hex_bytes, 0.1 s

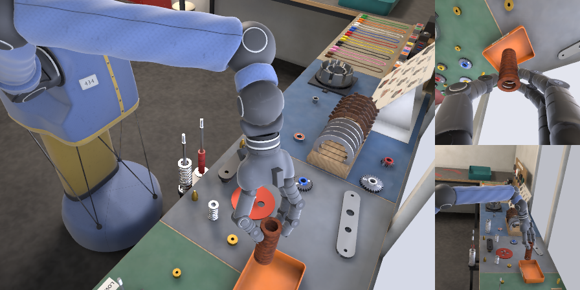R 124 561 362, 15 93 -33, 90 0 44, 33, tips 0 -27 176, 15 29 177, -15 27 178. Base. Camera 782, 2 68 73, 100 -3 0

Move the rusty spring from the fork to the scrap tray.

7F38008DC800800800E18800800800800800800800800800800800800
